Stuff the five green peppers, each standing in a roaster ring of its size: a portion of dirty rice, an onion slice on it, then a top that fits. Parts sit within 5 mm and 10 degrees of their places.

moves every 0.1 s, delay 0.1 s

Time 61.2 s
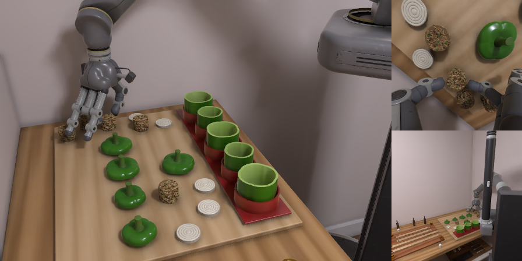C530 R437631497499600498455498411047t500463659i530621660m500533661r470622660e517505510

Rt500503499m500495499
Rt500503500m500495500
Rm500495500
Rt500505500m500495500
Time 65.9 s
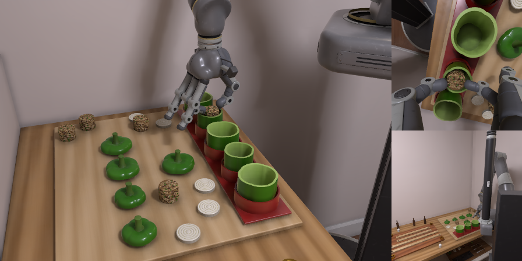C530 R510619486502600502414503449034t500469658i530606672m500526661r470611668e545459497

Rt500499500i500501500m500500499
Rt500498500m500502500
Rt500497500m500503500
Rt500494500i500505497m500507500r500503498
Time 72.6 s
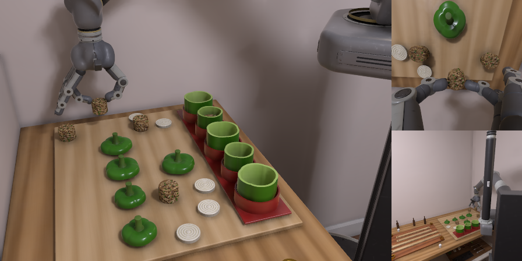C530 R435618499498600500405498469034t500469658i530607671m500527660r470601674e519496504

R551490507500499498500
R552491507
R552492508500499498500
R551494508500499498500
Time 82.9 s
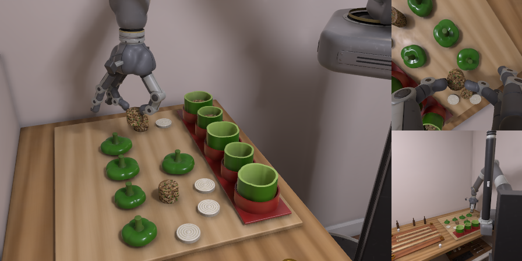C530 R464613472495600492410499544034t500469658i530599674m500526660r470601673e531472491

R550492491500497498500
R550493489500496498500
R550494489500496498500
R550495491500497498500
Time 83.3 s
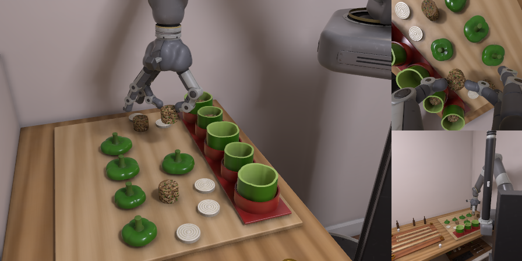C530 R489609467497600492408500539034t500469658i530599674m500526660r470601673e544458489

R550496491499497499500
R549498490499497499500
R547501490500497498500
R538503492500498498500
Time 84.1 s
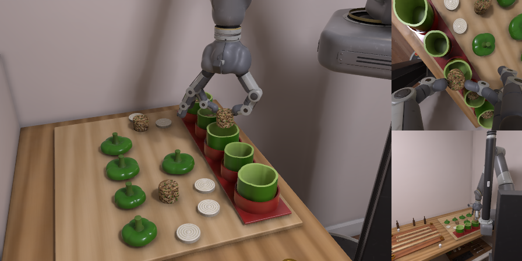C530 R518609462499600491406502533034t500469658i530599674m500526660r470601673e555450485

R500500500
hold
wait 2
R500506500
R500512500
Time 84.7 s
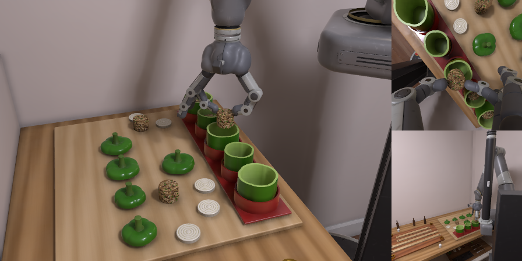C530 R518609462499600491406502533034t500469658i530599674m500526660r470601673e555450485

R500517500
R500520500
R500516500
R500510500
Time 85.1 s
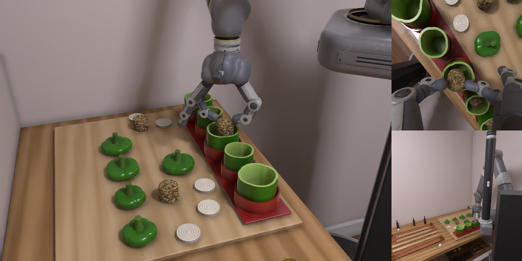C530 R518617462500600491406503533034t500469658i530599674m500526660r470601673e548455484

R500504500
hold
hold
Rt500503499m500496499r500499500
Rt500501500m500499500r500499500
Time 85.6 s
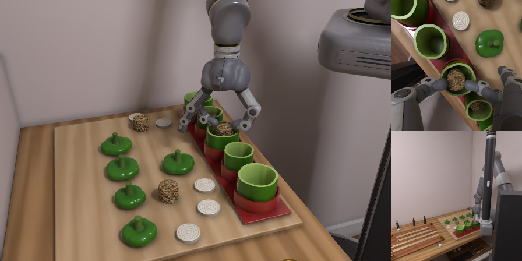C530 R518619462499600491406502533034t500469658i530599674m500526660r470601674e546457483

R500500500t500499500m500501500r500501500
Rt500497500m500502500r500501500
Rt500496500m500504500
Rt500496500i500510494m500506500r500509494
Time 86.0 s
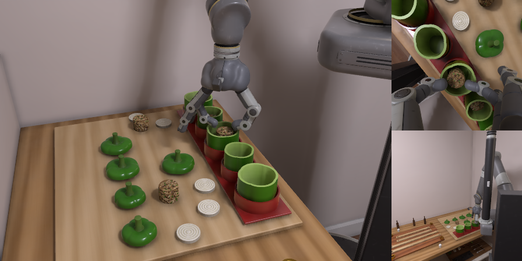C530 R518619462499600491406502533037t500468658i530599674m500528660r470601673e546457483

Ri500516490r500516490
Ri500516490r500516489
Ri500514490r500513490
Ri500510492r500509493
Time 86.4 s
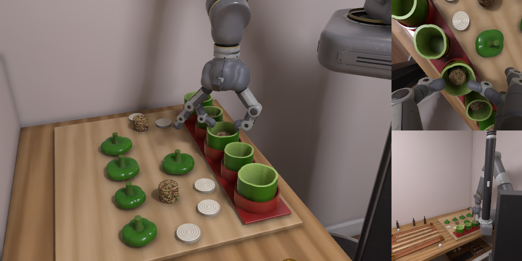C530 R518619462499600491406502533045t500465658i530613666m500533661r470615665e546457483

Ri500507494r500506495
hold
Ri500502498r500501499
R499499501
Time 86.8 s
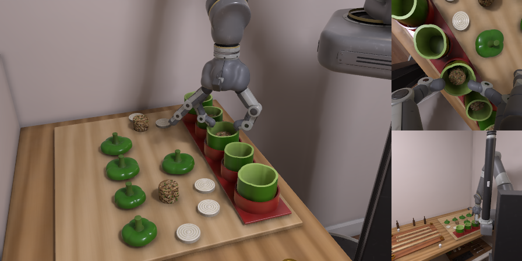C530 R518619462499600491406502533045t500464658i530624658m500533661r470623658e546457483

R493495505
R484492510500501500500
R471495517501502500500
R460500524502503500500
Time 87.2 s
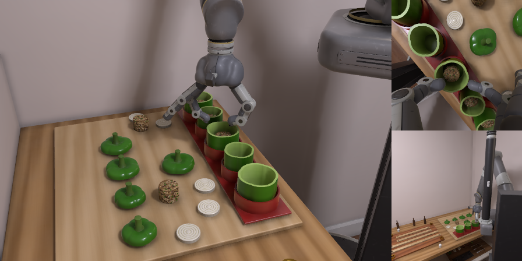C530 R513617465499600491406502534045t500464658i530624657m500533661r470624657e547456485

R455504526502504500500
R454506527502504500500e482517513
R455507527502504500500e481519512
R455508528503504501500e481520509
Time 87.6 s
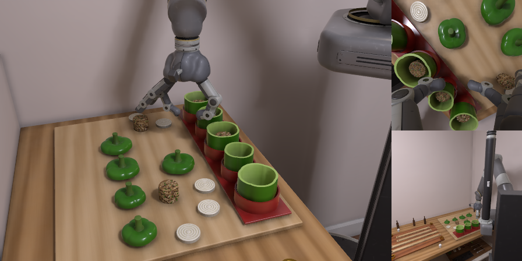C530 R492619477499600494408502539045t500464658i530624657m500533661r470624657e540462491

R455508527503504501500
R456508527503504501500
R457507526502504501500
R459506524502504501500
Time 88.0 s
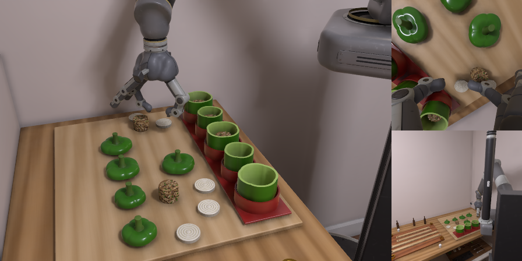C530 R472623489499600498411500545045t500464658i530624657m500533661r470624657e532472495

R469504519502503501500
R480502512502502501500
R491500505
hold
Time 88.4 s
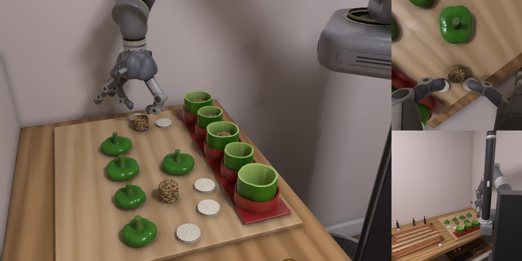C530 R460624496499600501413499549045t500464658i530624657m500533661r470624657e526480497

hold
R500500500
hold
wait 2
R501507499
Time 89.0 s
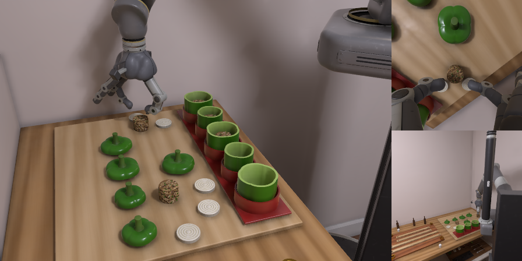C530 R460624496498600501413498549045t500464658i530624657m500533661r470624657e526480497

R501515498
R501517498
R500513499
R501506500
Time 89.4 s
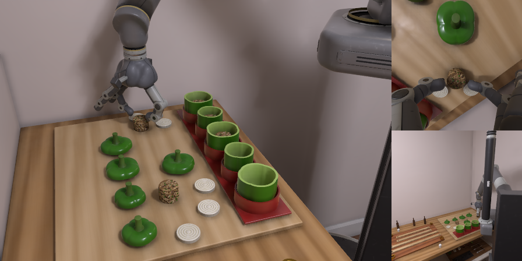C530 R460631495499600501413498549045t500464658i530624657m500533661r470624657e523484496

hold
R500500501
hold
hold
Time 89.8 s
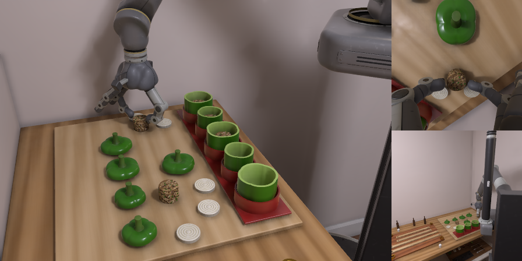C530 R460631495498600501413498549045t500464658i530624657m500533661r470624657e523484496

hold
Rt500503500m500494499
hold
Rt500503500m500495500
Rt500506500m500495500
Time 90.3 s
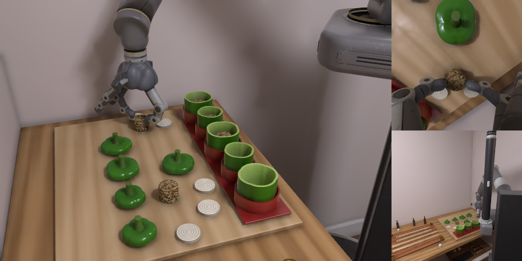C530 R460631496498600501413498549038t500467658i530624657m500528660r470624657e523485496

Rm500495500
Rt500501500i500499501m500498499r500499501
Rt500502498i500495505m500495497r500493506
Ri500493506
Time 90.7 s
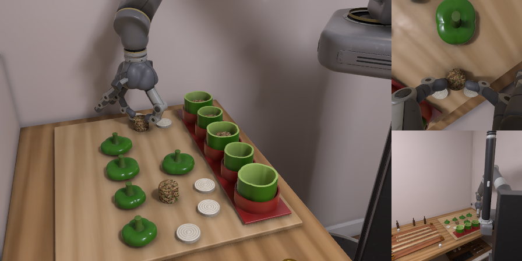C530 R460631495498600501413498549036t500468658i530624657m500527660r470624658e523484496

R500500500t500504499i500493506m500494498r500492506
R500499500i500492506m500495499r500492506
R500497500i500492506r500492506
R500495500t500503499i500492506r500492505
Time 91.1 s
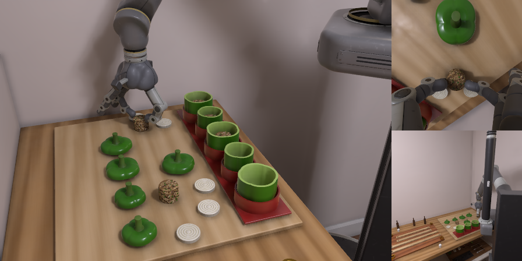C530 R460631495498600501413498549035t500469658i530615665m500527660r470614666e523484496

R503490498i500492505r500492505
R507484494500499500500
R515479486500498499500r500493504
R525476477500496499500i500496502m500495498
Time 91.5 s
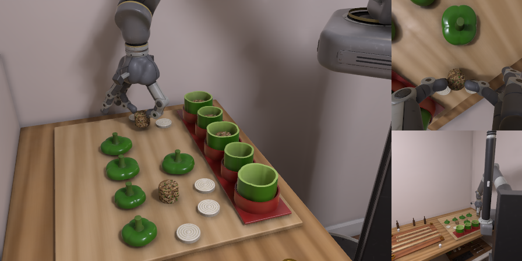C530 R464624492499600501412498547034t500469658i530606671m500527660r470604672e527478495

R533477470500496499500
R537480467500496499500i500496502r500498501
R538483466499496499500
R538486466499496499500
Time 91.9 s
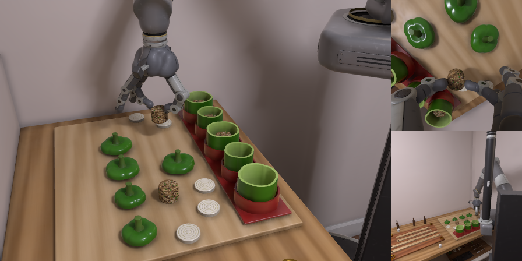C530 R478616480499600501409499542034t500469658i530602673m500527660r470601674e534468489

R539488466500496498500
R539489465500496498500
R538490465499495498500
R539492465499495499500
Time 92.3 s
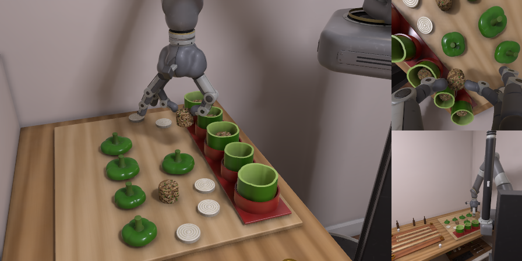C530 R495611465500600500407500536034t500469658i530601673m500527660r470600674e544458481

R540493466500496499500
R540495464500496499500
R539498464499496498500
R537500466499496498500
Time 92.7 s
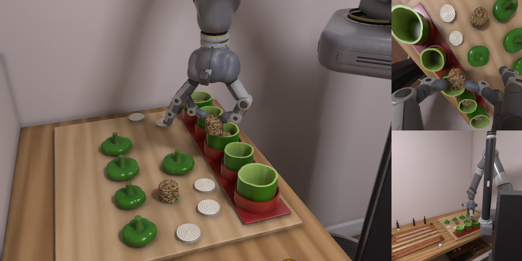C530 R513608449501600500405501530034t500469658i530601673m500527660r470600674e553452473

R531502473500496499500
R522504481500497499500
R512503489
R504502496
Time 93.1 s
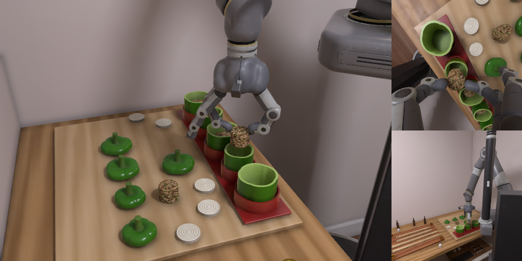C530 R525609438502600500403502525034t500469658i530601673m500527660r470600674e557451465

R501500500
hold
hold
hold
hold
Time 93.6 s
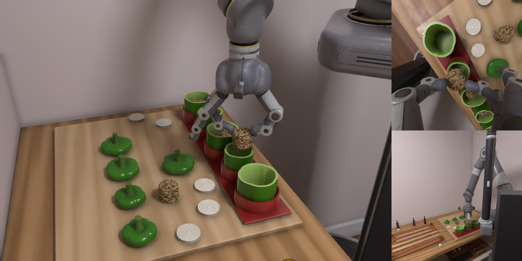C530 R525609438503600500403503525034t500469658i530601673m500527660r470600674e557451465

hold
R500506500500499500500
R499513500
R499518500
R500519500
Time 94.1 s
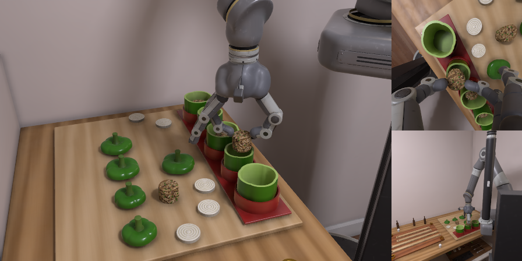C530 R525612438503600500403503524034t500469658i530601673m500527660r470600674e555453463

R501515500
R500510500
R500505500
hold
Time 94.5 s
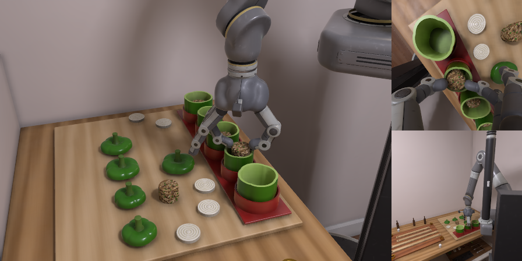C530 R525619438503600500403503524034t500469658i530601673m500527660r470600674e550457460

hold
Rt500502499i500499500m500496499
Rt500501500m500499500
Rt500499500i500501500m500501500
Rt500497500i500501500m500502500
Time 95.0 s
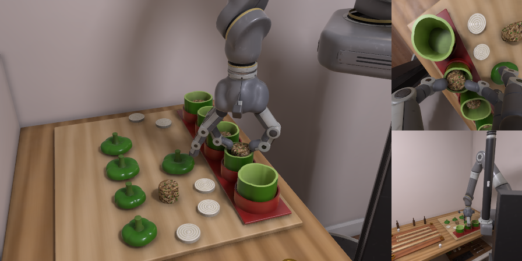C530 R525619438503600500403503524034t500469658i530600673m500527660r470600674e550457460

Rt500496500m500504500
Rt500496500i500510494m500506500r500511494
Ri500516490r500516490
Ri500516489r500516489
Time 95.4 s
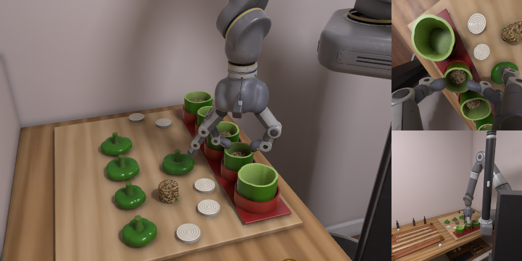C530 R525619438503600500403503524043t500465658i530607670m500531660r470606671e550457460

Ri500513490r500513490
Ri500508493r500509492
Ri500505495r500506495
hold
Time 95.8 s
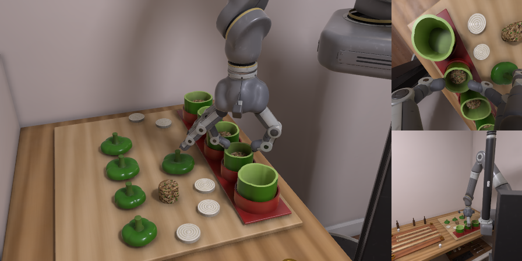C530 R525619438503600500403503524045t500464658i530622659m500533660r470622659e550457460

Ri500502498
R499499500r500501499
R495495498500501500500
R488492495500503500500
R477495489500508501500e495504501
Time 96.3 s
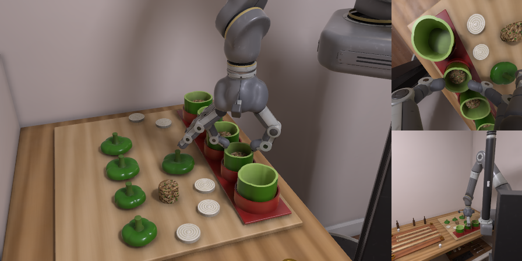C530 R524618437503600500403503525046t500464658i530624657m500533660r470624657e550457460

R466501485500513501500e489511495
R460506482500515501500e485516488
R459508481501514501500e484519485
R460509481501514502500
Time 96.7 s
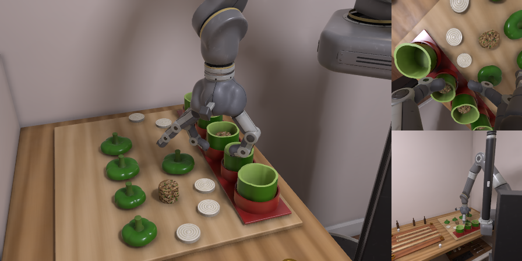C530 R510618431502600499409502541046t500464658i530624657m500533660r470625657e546461458

R460510481500515502500
R461509481500515502500
R464508484501514502500
R474505488500511501500
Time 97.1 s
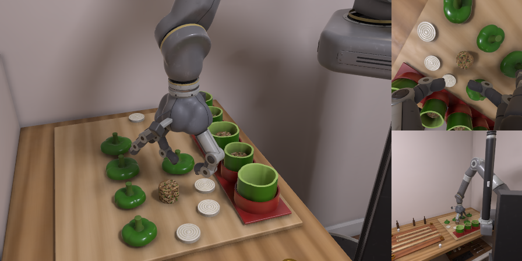C530 R493623423500600500421500561046t500464658i530624657m500533660r470625657e539471451

R484502493500508501500
R492500497
hold
R500500500500500501500
